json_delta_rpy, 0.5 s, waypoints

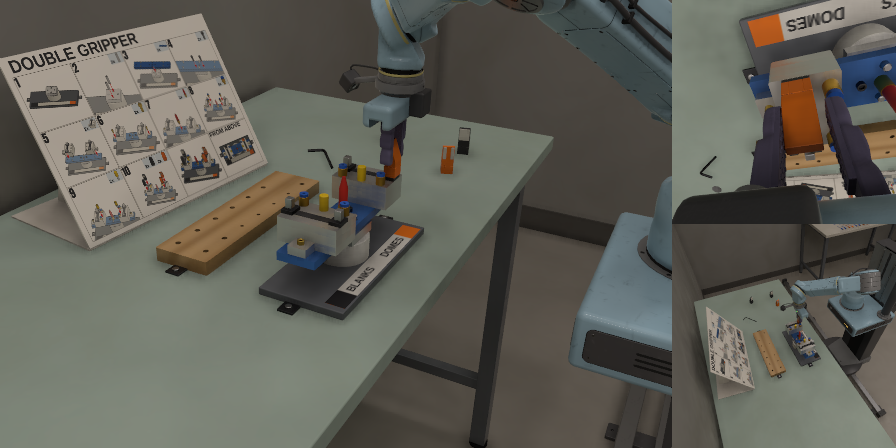R 493 47 151, 0 0 -100, 0 100 0, 27. Base. Camera 97 1002 549, 41 -79 -45, -88 -47 2

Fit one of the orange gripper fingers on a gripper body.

{"arm": {"position": {"x": -0.3, "y": -1.3, "z": 8.0}, "rotation": {"roll": -0.1, "pitch": 0.1, "yaw": 0.0}, "grip": 0.39}, "base": {"forward": 0.0, "left": 0.1, "turn_left": 0.0}}
